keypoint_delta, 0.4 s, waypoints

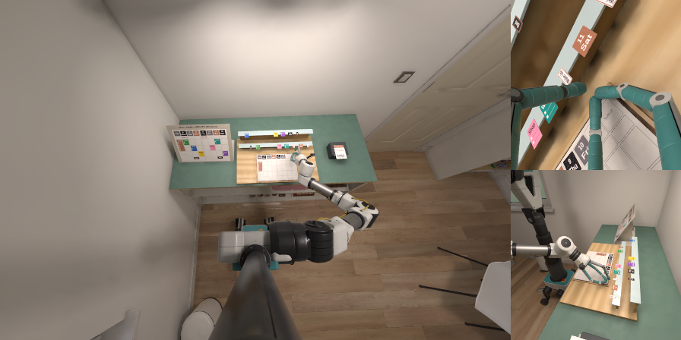R 293 1133 599, -3 69 72, 3 72 -69, 8, tips 0 -19 199, 6 2 198, -5 2 198. Base. Camera 1194, 0 93 38, 100 1 0

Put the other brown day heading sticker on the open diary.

R547553487498384547497389575i497499499m502499499 B500500500
